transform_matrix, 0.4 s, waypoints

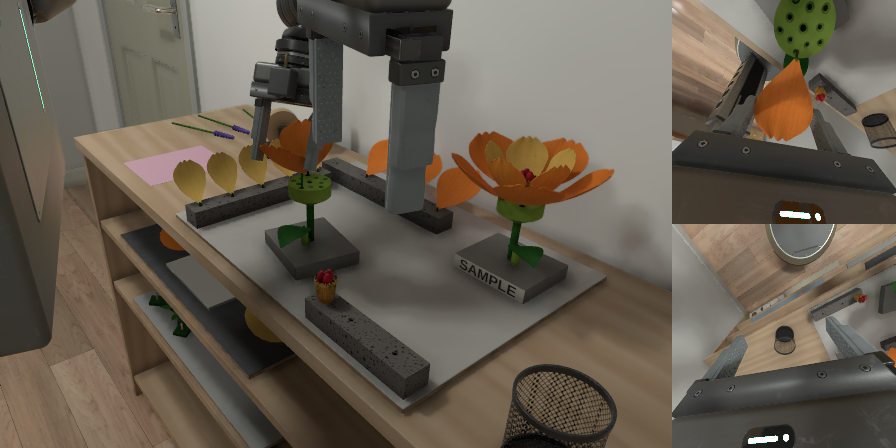R 343 -217 1243, 0 0 -100, 0 100 0, 110. L 404 170 1092, -28 -26 -92, 67 -74 0, 74. Base. Camera 201 -524 1371, 33 82 -47, 93 -37 1
right matrix: -1.000 0.000 0.001 0.343 0.000 1.000 0.002 -0.217 -0.001 0.002 -1.000 1.243; gripper: 0.110
left matrix: 0.684 0.673 -0.282 0.404 0.622 -0.740 -0.256 0.170 -0.380 0.000 -0.925 1.092; gripper: 0.074
base: 0.000 0.000 0.000

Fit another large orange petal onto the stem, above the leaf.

left matrix: 0.684 0.673 -0.282 0.404 0.622 -0.740 -0.256 0.170 -0.381 0.000 -0.925 1.086
base: 0.000 0.000 0.001
